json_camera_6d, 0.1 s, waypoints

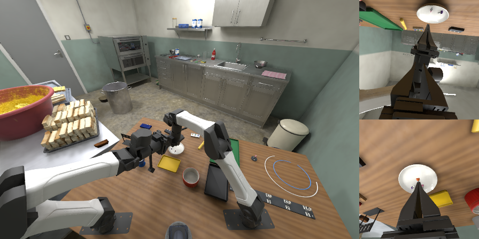R -8 160 788, -12 82 55, 77 43 -47, 2. L -63 131 632, 57 -22 79, -79 -41 46, 18. Camera 1508, 0 -79 -62
{"right": {"position": [-0.008, 0.160, 0.788], "rotation": [0.620, -0.371, 0.691, 0.775, 0.428, -0.466], "gripper": 0.002}, "left": {"position": [-0.063, 0.131, 0.632], "rotation": [-0.228, 0.883, 0.410, -0.788, -0.415, 0.455], "gripper": 0.018}}

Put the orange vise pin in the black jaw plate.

{"right": {"position": [-0.006, 0.154, 0.782], "rotation": [0.727, -0.266, 0.634, 0.664, 0.507, -0.549], "gripper": 0.000}, "left": {"position": [-0.063, 0.131, 0.632], "rotation": [-0.230, 0.885, 0.404, -0.791, -0.412, 0.452], "gripper": 0.018}}
